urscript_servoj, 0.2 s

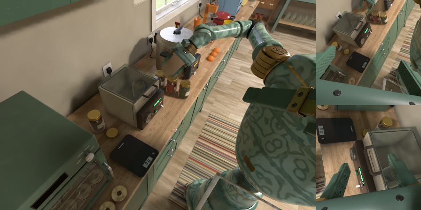R joints 95 120 -94 131 -105 52 -51, 341 -455 379, 72 13 -69, 56 -69 46, 67. L joints 100 33 -41 97 -92 110 -76, 354 90 689, -4 -80 -60, -84 36 -42, 110. Torso joints 548. Camera 569 193 866, -18 -65 -74, -97 23 3
servoj([1.6627, 2.0961, -1.6331, 2.2942, -1.8409, 0.9024, -0.8926]) # right
rq_move(99) # right
servoj([1.7474, 0.5840, -0.7095, 1.6967, -1.6052, 1.9160, -1.3294]) # left
rq_move(0) # left
set_torso([0.548])

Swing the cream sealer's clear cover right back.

servoj([1.6129, 2.0132, -1.7488, 2.2838, -2.0536, 0.7677, -0.7488]) # right
rq_move(106) # right
servoj([1.7507, 0.5774, -0.7021, 1.6896, -1.6128, 1.9273, -1.3305]) # left
set_torso([0.545])
